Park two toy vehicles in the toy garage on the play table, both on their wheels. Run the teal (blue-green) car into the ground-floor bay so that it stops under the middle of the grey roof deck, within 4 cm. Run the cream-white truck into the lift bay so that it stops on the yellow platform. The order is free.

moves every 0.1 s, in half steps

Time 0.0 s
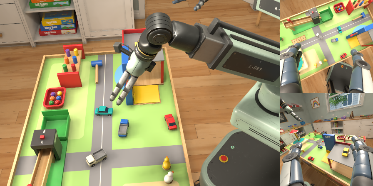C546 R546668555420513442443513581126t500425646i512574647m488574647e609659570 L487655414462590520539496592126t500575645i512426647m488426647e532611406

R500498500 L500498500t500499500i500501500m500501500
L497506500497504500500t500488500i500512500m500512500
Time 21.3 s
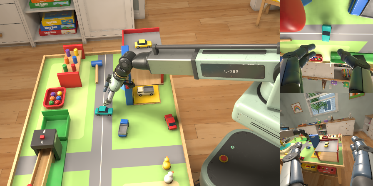C546 R573660589406512469470513595126t500425646i512574647m488574647e638651584 L455737477453588506497506400057t500538645i512463646m488464647e506675463

L501574513493502507500
L501550510
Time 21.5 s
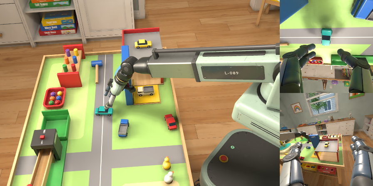C546 R573660589406512469470513595126t500425646i512574647m488574647e638651584 L455744478451587505496503400057t500538645i512463646m488464647e507682465

L501530507
L501516504
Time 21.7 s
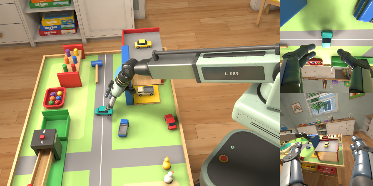C546 R573660589406512469470513595126t500425646i512574647m488574647e638651584 L455746478451587504496503400057t500538645i512463646m488464647e507685466

hold
hold
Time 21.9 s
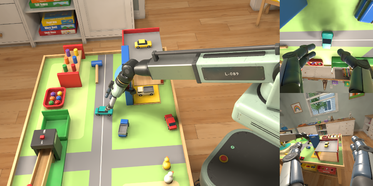C546 R573660589406512469470513595126t500425646i512574647m488574647e638651584 L455747479451587504496503400057t500538645i512463646m488464647e507686466

L500498500499500501500
hold
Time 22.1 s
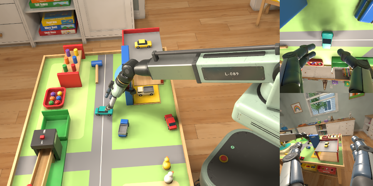C546 R573660589406512469470513595126t500425646i512574647m488574647e638651584 L455747479451587504496503400057t500538645i512463646m488464647e507686466

hold
hold
L494512500500500500500
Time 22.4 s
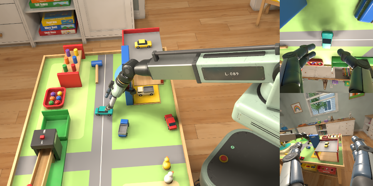C546 R573660589406512469470513595126t500425646i512574647m488574647e638651584 L455747479450587504496502400057t500538645i512463646m488464647e507686466

L489526500
L480544499
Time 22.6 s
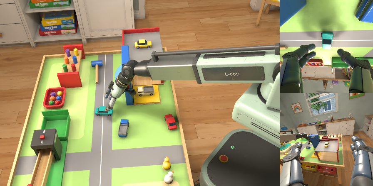C546 R573660589406512469470513595126t500425646i512574647m488574647e638651584 L454749479450587504496503400057t500538645i512463646m488464647e506687467

L476554498
L477552499
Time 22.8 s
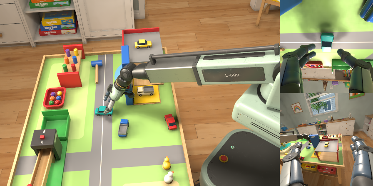C546 R573660589406512469470513595126t500425646i512574647m488574647e638651584 L452753479451587504496502400057t500538645i512463646m488464647e504691467

L480544499t500496500i500504500m500503500
L487532501t500495500m500504500
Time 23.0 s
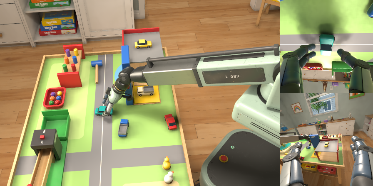C546 R573660589406512469470513595126t500425646i512574647m488574647e638651584 L450757478451587504496502400057t500538645i512464646m488464647e502695467

L493522501t500497500i500503500m500503500
L496512501t500494499i500505499m500506499
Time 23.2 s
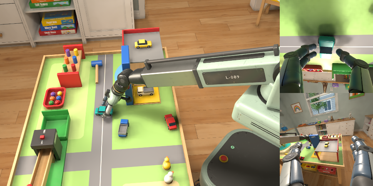C546 R573660589406512469470513595126t500425646i512574647m488574647e638651584 L449760479451587505496503400051t500534645i512466646m488466647e500697467

L499504501500500503500t500500501i500501500m500501500
hold
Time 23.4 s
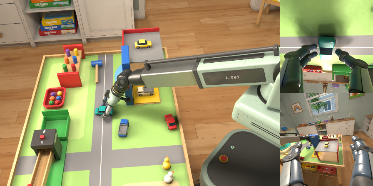C546 R573660589406512469470513595126t500425646i512574647m488574647e638651584 L449761479452587505495503400046t500532645i512468646m488469646e500697467

Lt500502501
Lt500501500
Lt500493499i500505500m500506500
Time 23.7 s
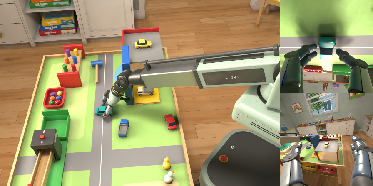C546 R573660589406512469470513595126t500425646i512574647m488574647e638651584 L449761479451587505495503400049t500534646i512468646m488468647e500697467

Lt500488499i500512500m500512500
Lt500494500i500504500m500504500
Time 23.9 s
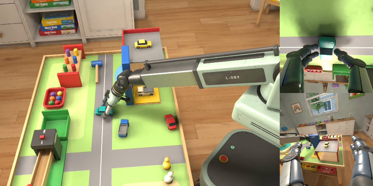C546 R573660589406512469470513595126t500425646i512574647m488574647e638651584 L449761479451587505495503400037t500527645i512473647m488474647e500697467

Lt500495499i500504499m500504499
Lt500488496i500508497m500508497
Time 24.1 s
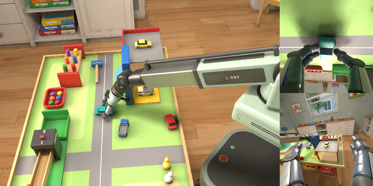C546 R573660589406512469470513595126t500425646i512574647m488574647e638651584 L449761479451587505495503400037t500527645i512473646m488474647e500697467

Lt500481493i500514496m500515495
L501498499i500514496
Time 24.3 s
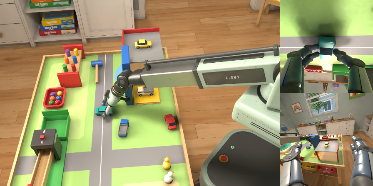C546 R573660589406512469470513595126t500425646i512574647m488574647e638651584 L449761479451587505495503400034t500525645i512474646m488475646e500697467

L501488499t500482494i500515496m500514496
L504474499i500516496
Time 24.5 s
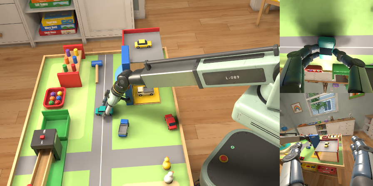C546 R573660589406512469470513595126t500425646i512574647m488574647e638651584 L449760479451587505495503400033t500525645i512474646m488476645e500697467

L509450497m500513497
L514432492
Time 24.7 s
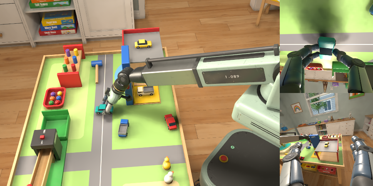C546 R573660589406512469470513595126t500425646i512574647m488574647e638651584 L450755478451587505495503400033t500525645i512474646m488476646e501695467

L531432474499498501500
L551444455500496500500
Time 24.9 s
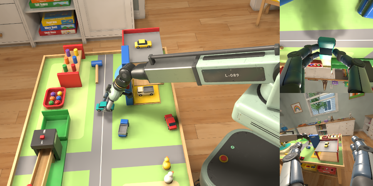C546 R573660589406512469470513595126t500425646i512574647m488574647e638651584 L453750476450587504496503400033t500525645i512474646m488476646e504689465

L573460435501494501500
L589472422501492501500
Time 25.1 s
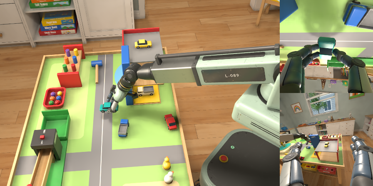C546 R573660589406512469470513595126t500425646i512574647m488574647e638651584 L459746470450586504498503400033t500525645i512474646m488476646e510685461

L602482419500490500500
L609488426499490499500
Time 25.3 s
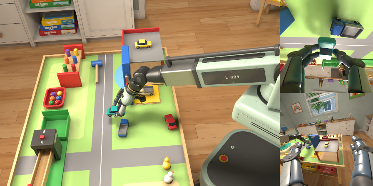C546 R573660589406512469470513595126t500425646i512574647m488574647e638651584 L468745463450586503501503400033t500525645i512474646m488476646e519684455

L618494448497488497500
L623498473496486496500
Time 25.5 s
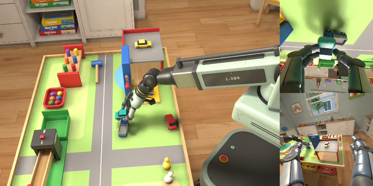C546 R573660589406512469470513595126t500425646i512574647m488574647e638651584 L479745458450587500504503400033t500525645i512474646m488476646e528682450

L620504514496486496500
L611508549496486496500
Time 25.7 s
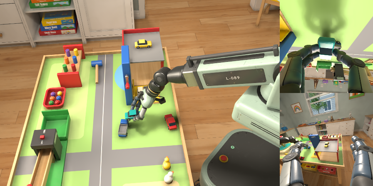C546 R573660589406512469470513595126t500425646i512574647m488574647e638651584 L489745459451587497509501400033t500525645i512474646m488476646e538681451

L601508579496488496500
L591506595497490497500
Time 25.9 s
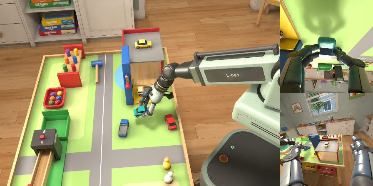C546 R573660589406512469470513595126t500425646i512574647m488574647e638651584 L498746466452588494512500401033t500525645i512474646m488476646e545681457

L585502603497492497500
L585498606499494499500
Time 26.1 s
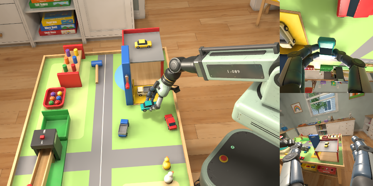C546 R573660589406512469470513595126t500425646i512574647m488574647e638651584 L506746475453588492515499401033t500525645i512474646m488476646e551682464

L583494606
L584492605503498500500
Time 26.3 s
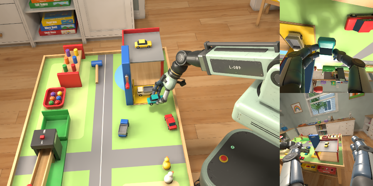C546 R573660589406512469470513595126t500425646i512574647m488574647e638651584 L511746482453588491516499401033t500525645i512474646m488476646e557681472

L584490605
L585488603503500500500
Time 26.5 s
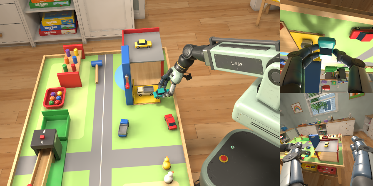C546 R573660589406512469470513595126t500425646i512574647m488574647e638651584 L521745494452587492516500401033t500525645i512474646m488476646e563681479

L585486603503502500500
L581486605
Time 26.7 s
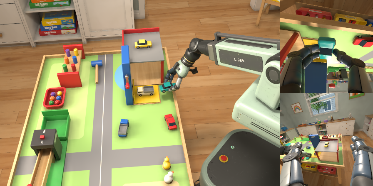C546 R573660589406512469470513595126t500425646i512574647m488574647e638651584 L528744503452587492516500401033t500525645i512474646m488476646e569680486

L577488609503504500500
L565492614503506500500
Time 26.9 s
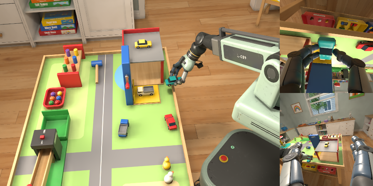C546 R573660589406512469470513595126t500425646i512574647m488574647e638651584 L535743512451587493515501401033t500525645i512474646m488476646e574680494

L548498622504506502500
L528506627503508500500
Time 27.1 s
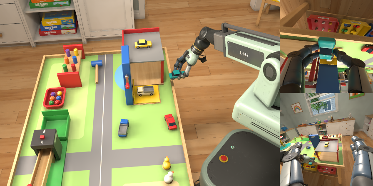C546 R573660589406512469470513595126t500425646i512574647m488574647e638651584 L539743523451587495513502401033t500525645i512474646m488476646e578680502

L503512629503508500500
L481516627501508501500
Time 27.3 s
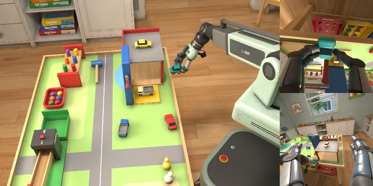C546 R573660589406512469470513595126t500425646i512574647m488574647e638651584 L540744535451587497511502401033t500525645i512474646m488476646e578682512

L466518616
L460518603500504503500
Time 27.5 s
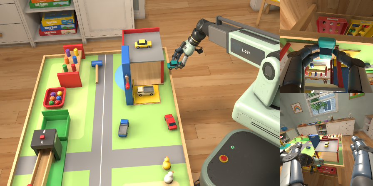C546 R573660589406512469470513595126t500425646i512574647m488574647e638651584 L537746545450587497509502400033t500525645i512474646m488476646e576684522

L462514585501504501500
L467512567501504501500
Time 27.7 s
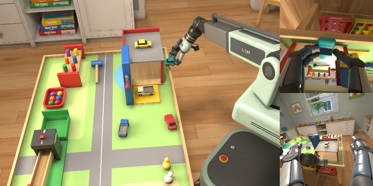C546 R573660589406512469470513595126t500425646i512574647m488574647e638651584 L533747553449586498508502400033t500525645i512474646m488476646e573686530

L476508544
L482504528501502501500
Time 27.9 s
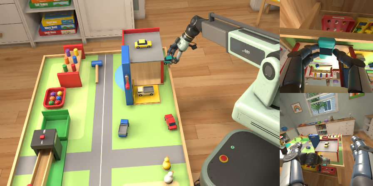C546 R573660589406512469470513595126t500425646i512574647m488574647e638651584 L531748557449586498508502400033t500525645i512474646m488476646e571687535

L491500514
L496498507
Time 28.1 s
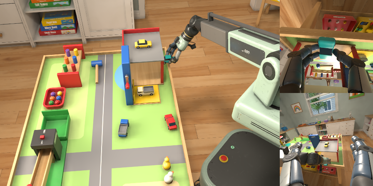C546 R573660589406512469470513595126t500425646i512574647m488574647e638651584 L531748558449586498507502400033t500525645i512474646m488476646e570688536

hold
hold
hold
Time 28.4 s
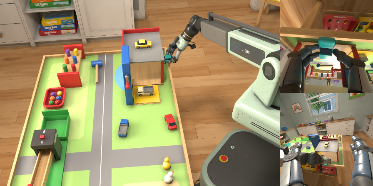C546 R573660589406512469470513595126t500425646i512574647m488574647e638651584 L531748558449586499507503400033t500525645i512474646m488476646e570688536

L490502498500500503500t500485496i500514496m500511498
L479508498t500488497i500511497m500508499
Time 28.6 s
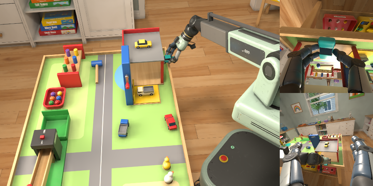C546 R573660589406512469470513595126t500425646i512574647m488574647e638651584 L530748558448586499507503400033t500525645i512474646m488476646e570688536

L458516496500500506500t500490498i500510497m500506499
L441522495500500508500t500492498i500508498m500505499
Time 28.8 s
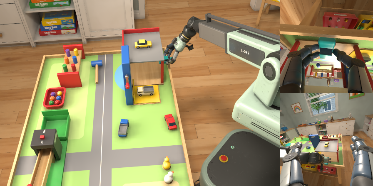C546 R573660589406512469470513595126t500425646i512574647m488574647e638651584 L527749558447585499507503400034t500526645i512474646m488476647e568689536

L432528495500500508500t500493498i500507498m500504499
L434532493500500508500t500494498m500503499
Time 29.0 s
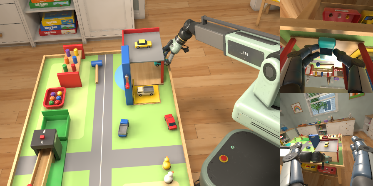C546 R573660589406512469470513595126t500425646i512574647m488574647e638651584 L520753557445583498507503400034t500526645i512474646m488476647e564692537

L445532494
L455530496500500506500t500494499i500506499m500502500
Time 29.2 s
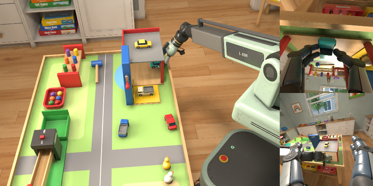C546 R573660589406512469470513595126t500425646i512574647m488574647e638651584 L515756557443582498507503400034t500526645i512474646m488476646e560695537

L463524496500500506500t500495499
L466518496500500508500
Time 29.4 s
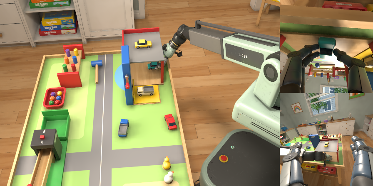C546 R573660589406512469470513595126t500425646i512574647m488574647e638651584 L512758557442581498507503400035t500526645i512474646m488475647e558698537

L466508496500500514500
L466504496498500518500
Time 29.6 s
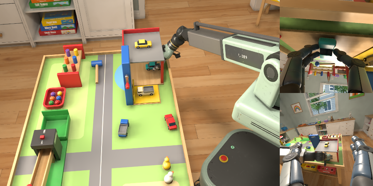C546 R573660589406512469470513595126t500425646i512574647m488574647e638651584 L509758557438579498507503400035t500527645i512474646m488475647e556700537

L463502496498500521500i500505499
L463502496498498521500
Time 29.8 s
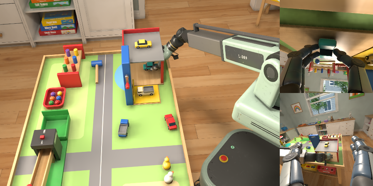C546 R573660589406512469470513595126t500425646i512574647m488574647e638651584 L506759556433575497507503400035t500527645i512474646m488475647e556702537

L463502496498498521500
L466502496499498520500
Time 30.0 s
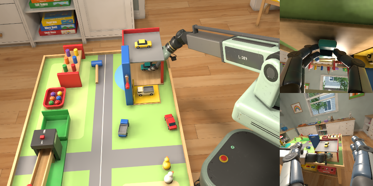C546 R573660589406512469470513595126t500425646i512574647m488574647e638651584 L502759556429570497507502400035t500527645i512474646m488475647e556705537

L473500498498500515500
L482500498500500511500t500497499i500504499m500502499
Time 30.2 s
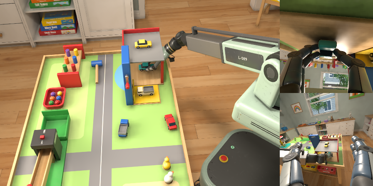C546 R573660589406512469470513595126t500425646i512574647m488574647e638651584 L500759556426567496507503400035t500526645i512474646m488475647e555707537

Lt500499500i500501500m500501500
Lt500501500i500499500m500499500
